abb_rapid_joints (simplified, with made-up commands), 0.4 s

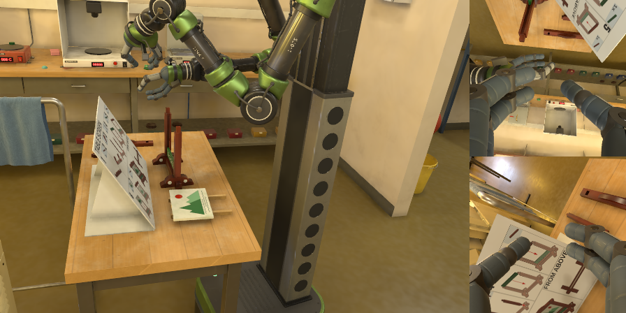R joints -5 -41 129 -89 -5 -125, 413 -260 275, 74 -36 -57, -68 -43 -60, 35, tips 0 -27 145, 12 25 146, -12 26 146. L joints -25 13 126 18 -91 -143, 457 -86 421, -15 -59 -79, 98 -19 -5, 26, tips 0 22 145, 12 -21 146, -12 -21 146. Torso joints 780. Base. Camera 704 1096 721, -39 -81 -45, -91 40 8
T_ROB_R: MoveAbsJ [-5.4,-41.5,128.5,-89.1,-5.4,-124.6], v10, fine, tool0;
T_ROB_R: g_MoveTo 35.5;
T_ROB_R: Set_thumb [0.0,-26.7,144.8];
T_ROB_R: Set_index [11.5,25.5,146.2];
T_ROB_R: Set_middle [-11.5,26.1,146.4];
T_ROB_L: MoveAbsJ [-25.3,13.5,125.7,17.6,-91.0,-142.6], v10, fine, tool0;
T_ROB_L: g_MoveTo 26.2;
T_ROB_L: Set_thumb [0.0,22.3,145.3];
T_ROB_L: Set_index [11.5,-21.0,146.3];
T_ROB_L: Set_middle [-11.5,-21.1,146.4];
Set_torso [780.1];
Set_base [0.0,0.0,0.0];

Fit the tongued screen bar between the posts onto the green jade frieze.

T_ROB_R: MoveAbsJ [1.9,-30.6,121.4,-98.2,11.6,-124.9], v200, fine, tool0;
T_ROB_R: g_MoveTo 36.0;
T_ROB_R: Set_index [11.5,25.6,146.1];
T_ROB_R: Set_middle [-11.5,26.2,146.3];
T_ROB_L: g_MoveTo 26.5;
T_ROB_L: Set_thumb [0.0,22.5,145.6];
T_ROB_L: Set_index [11.5,-21.1,146.2];
T_ROB_L: Set_middle [-11.5,-21.2,146.3];
Set_base [0.1,0.0,0.0];
